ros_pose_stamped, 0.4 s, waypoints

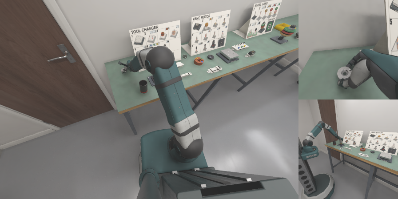R 703 308 874, 18 59 -78, 96 -29 1, 30, tips 16 13 125, 15 71 125, 6 44 63. Base. Camera 7 166 1483, 52 -5 -85, -10 -99 0
pose: {position: {x: 0.7032, y: 0.3079, z: 0.8739}, orientation: {x: -0.757, y: -0.564, z: -0.266, w: 0.195}}
gripper: {position: 0.0296}
thumb: {thumb_x: 0.0163, thumb_y: 0.0128, thumb_z: 0.1246}
index: {index_x: 0.0153, index_y: 0.0706, index_z: 0.1255}
middle: {middle_x: 0.0063, middle_y: 0.0443, middle_z: 0.0628}
base: {forward: 0.0000, left: 0.0000, turn_left: 0.000}

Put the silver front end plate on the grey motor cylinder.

pose: {position: {x: 0.7042, y: 0.3101, z: 0.8726}, orientation: {x: -0.719, y: -0.666, z: -0.146, w: 0.137}}
gripper: {position: 0.0144}
thumb: {thumb_x: 0.0158, thumb_y: 0.0255, thumb_z: 0.1226}
index: {index_x: 0.0165, index_y: 0.0591, index_z: 0.1226}
middle: {middle_x: 0.0063, middle_y: 0.0443, middle_z: 0.0627}
